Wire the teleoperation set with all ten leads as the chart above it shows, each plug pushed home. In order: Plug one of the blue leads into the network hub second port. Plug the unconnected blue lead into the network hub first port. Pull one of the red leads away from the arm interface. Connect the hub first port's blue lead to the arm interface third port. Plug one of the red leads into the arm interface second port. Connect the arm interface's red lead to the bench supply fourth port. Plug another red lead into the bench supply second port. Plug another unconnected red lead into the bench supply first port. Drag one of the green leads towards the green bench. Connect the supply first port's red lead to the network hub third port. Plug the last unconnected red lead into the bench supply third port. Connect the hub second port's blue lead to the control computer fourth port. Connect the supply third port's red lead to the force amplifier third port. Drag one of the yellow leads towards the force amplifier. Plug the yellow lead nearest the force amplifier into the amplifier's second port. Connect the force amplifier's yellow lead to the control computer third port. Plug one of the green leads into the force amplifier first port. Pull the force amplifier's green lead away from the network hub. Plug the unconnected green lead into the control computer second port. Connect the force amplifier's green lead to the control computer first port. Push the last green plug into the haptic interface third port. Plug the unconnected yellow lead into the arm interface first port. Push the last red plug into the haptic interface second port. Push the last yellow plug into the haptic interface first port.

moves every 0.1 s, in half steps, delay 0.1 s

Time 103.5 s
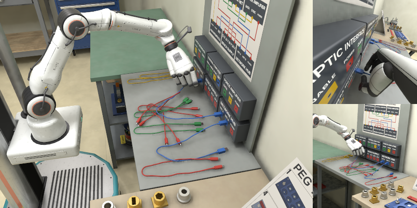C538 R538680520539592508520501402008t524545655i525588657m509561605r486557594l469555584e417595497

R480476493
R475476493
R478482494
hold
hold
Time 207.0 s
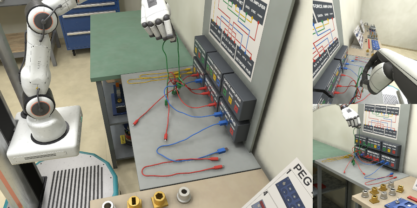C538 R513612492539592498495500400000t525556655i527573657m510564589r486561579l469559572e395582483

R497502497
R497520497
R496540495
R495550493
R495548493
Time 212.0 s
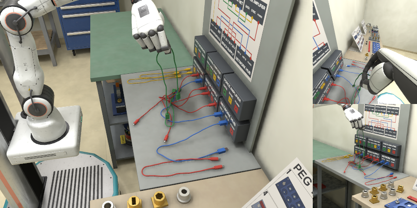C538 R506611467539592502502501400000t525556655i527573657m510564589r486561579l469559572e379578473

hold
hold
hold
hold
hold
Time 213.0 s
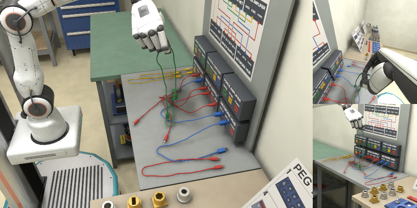C538 R506611467539592502502501400000t525556655i527573657m510564589r486561579l469559572e379578473

hold
hold
hold
hold
hold
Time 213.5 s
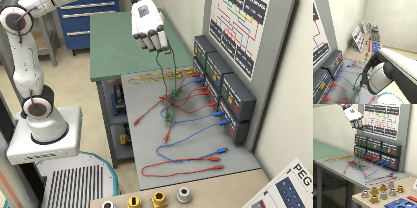C538 R506611467539592502502501400000t525556655i527573657m510564589r486561579l469559572e379578473

hold
hold
hold
hold
hold
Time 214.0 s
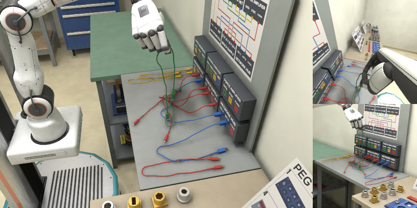C538 R506611467539592502502501400000t525556655i527573657m510564589r486561579l469559572e379578473

hold
hold
hold
hold
hold
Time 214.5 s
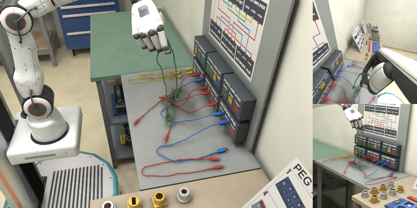C538 R506611467539592502502501400000t525556655i527573657m510564589r486561579l469559572e379578473

hold
hold
hold
hold
hold
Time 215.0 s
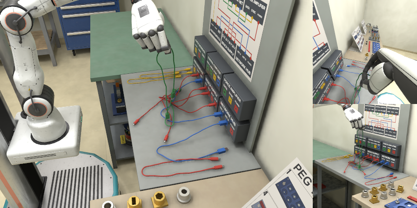C538 R506611467539592502502501400000t525556655i527573657m510564589r486561579l469559572e379578473

hold
hold
hold
hold
hold
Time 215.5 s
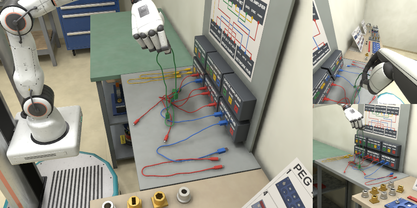C538 R506611467539592502502501400000t525556655i527573657m510564589r486561579l469559572e379578473

hold
hold
hold
hold
hold
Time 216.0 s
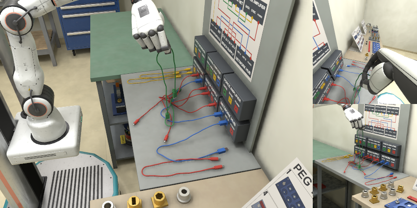C538 R506611467539592502502501400000t525556655i527573657m510564589r486561579l469559572e379578473

hold
hold
hold
hold
hold
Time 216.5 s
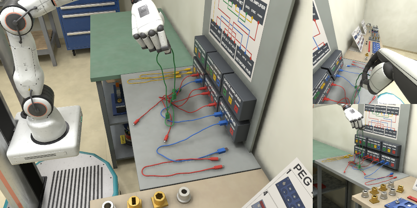C538 R506611467539592502502501400000t525556655i527573657m510564589r486561579l469559572e379578473

hold
hold
hold
hold
hold
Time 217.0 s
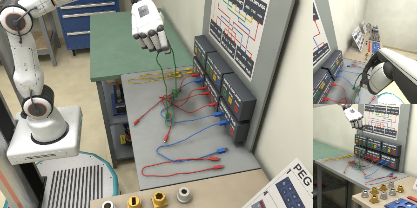C538 R506611467539592502502501400000t525556655i527573657m510564589r486561579l469559572e379578473

hold
hold
hold
hold
R480480498500502500500
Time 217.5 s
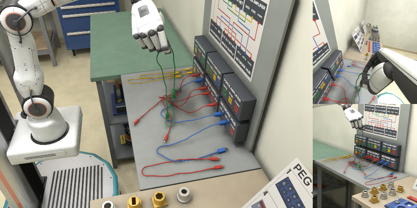C538 R506611467539592502502501400000t525556655i527573657m510564589r486561579l469559572e379578473

R459464500497506499500
R441474506497510499500
R438502512500514500500
R447530514501510502500
R463546516501506502500
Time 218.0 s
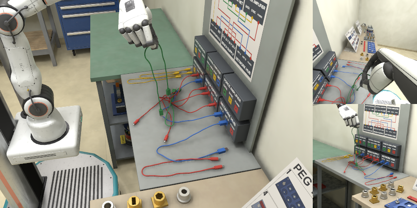C538 R494608469540591498494501400000t525556655i527573657m510564589r486561579l469559572e372578472

R477554523
R486552532501504502500
R485544546
R482534555501504502500
R479530557501504502500
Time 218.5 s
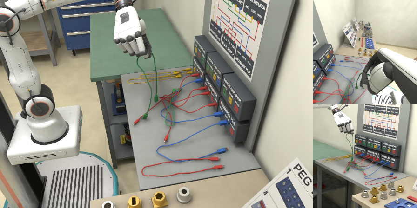C538 R488621478540592497491500400000t525556655i527573657m510564589r486561579l469559572e368578470

R481532556501504502500
R482534555501504502500
R482538554501506502500
R482540554503506501500
R484538553503506501500
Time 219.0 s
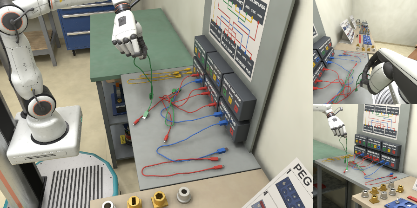C538 R483631494539592494485499401000t525556655i527573657m510564589r486561579l469559572e372578472

R482538554503508501500
R481538552503510501500
R478540551503510501500
R478540551501510502500
R478540551501512502500
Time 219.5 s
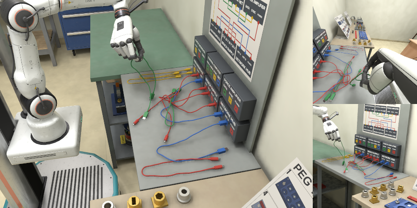C538 R477642508539592491476500403000t525556655i527573657m510564589r486561579l469559572e378578478

R480540550503512501500
R479544548503512501500
R480546544503512501500
R483548542503510501500
R482550540503510501500
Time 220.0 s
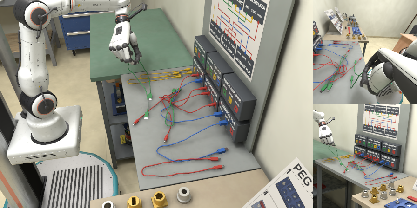C538 R471654522537592486465500406000t525556655i527573657m510564589r486561579l469559572e386580487

R482550540503510501500
R481550541503510501500
R482552538503510501500
R485552535503510501500
R486554534503508501500
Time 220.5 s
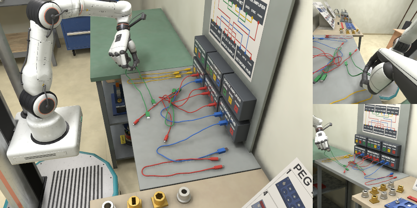C538 R466669533536592482455500411000t525556655i527573657m510564589r486561579l469559572e392584497

R486556532503508501500
R486558532503510501500
R488556529503510501500
R491560524503508501500
R494556516504504500500
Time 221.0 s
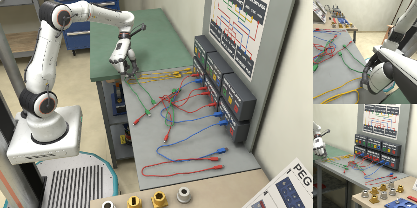C538 R463685542533592478446499416000t525556655i527573657m510564589r486561579l469559572e398590508

R494534507
R498508501503500501500
hold
hold
R495500513
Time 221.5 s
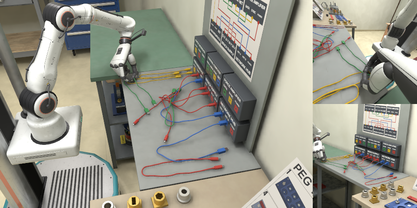C538 R462691544533592478445500417000t525556655i527573657m510564589r486561579l469559572e400593511

R493502529
R492502536503500501500
R494502531
R495500518
hold
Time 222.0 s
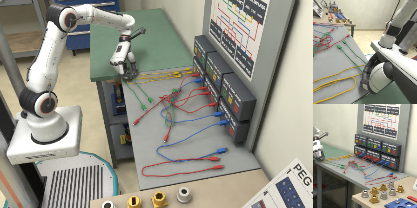C538 R460692552532592479445500417000t525556655i527573657m510564589r486561579l469559572e401595515

hold
hold
R499500498t501509495i502492495m500500501r500500501l500500501
R499502498t500503497i500499497m500500503r500498506l500500504
Rt499496499i499508499m499499508r500496512l501497509
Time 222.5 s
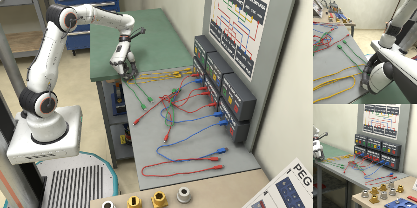C538 R460692552532592480445501417000t525556655i527573657m510564589r486561580l469559572e401596516

R499500498t499493500i498511500m499497510r500499508l501496510
R499500498t500493501i499510501m500499507r500499504
Rt500495501m500500503r500500503l501499504
Rt500499500i500501500m500500503r500499504
Ri500499500m500500503
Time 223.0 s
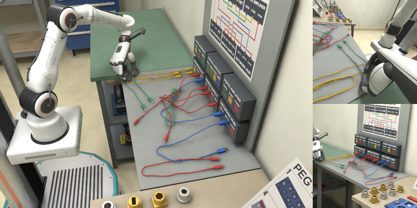C538 R460693552532592480445501417004t524549654i525586657m509562600r486558591l470555584e401596516

Rt500501500m500500503
Rm500500503
R499496498m500500503
R501478497
R502460495
R505450487500502500500
